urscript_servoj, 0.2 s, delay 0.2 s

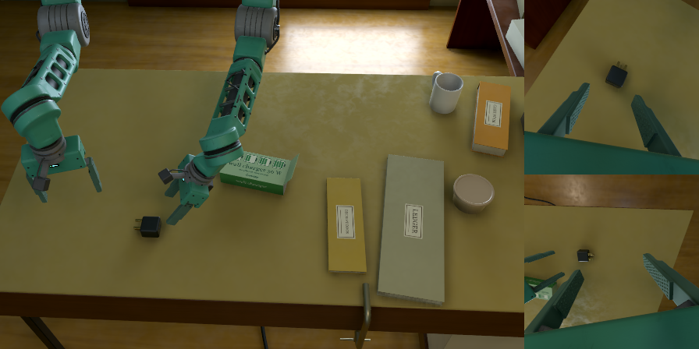R joints 6 -43 85 68 125 142 119, 390 -274 256, 0 0 -100, 0 -100 0, 104. L joints -24 -19 45 64 62 -96 -44, 379 -81 107, -5 -57 -82, -100 8 1, 71. Torso joints 186. Base. Camera 1180 -16 1213, -60 12 -79, 23 97 -2
servoj([0.0980, -0.7586, 1.4917, 1.1833, 2.1776, 2.4716, 2.0807]) # right
rq_move(0) # right
servoj([-0.4270, -0.3277, 0.7906, 1.1227, 1.0875, -1.6676, -0.7666]) # left
rq_move(81) # left
set_torso([0.186])
set_base([0.000, 0.000, 0.0000])

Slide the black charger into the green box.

servoj([0.0985, -0.7588, 1.4921, 1.1826, 2.1780, 2.4728, 2.0797]) # right
servoj([-0.4146, -0.1549, 0.6700, 0.9436, 1.2177, -1.6914, -1.0406]) # left
set_base([0.000, 0.000, 0.0003])
